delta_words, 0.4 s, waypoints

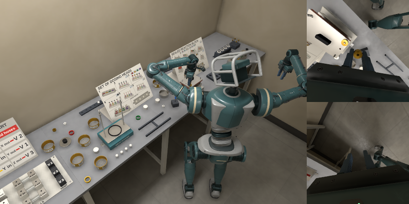R 1003 1072 1361, 0 100 0, 14 0 -99, 33. L 277 1069 1279, 0 100 0, -33 1 -94, 25. Base. Camera 2094, 0 71 71, 100 0 0

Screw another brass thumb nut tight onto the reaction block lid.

R right 1 down 1 away 1 tipaway 0 L right 45 down 18 away 133 ccw 8 close 8 B500500500
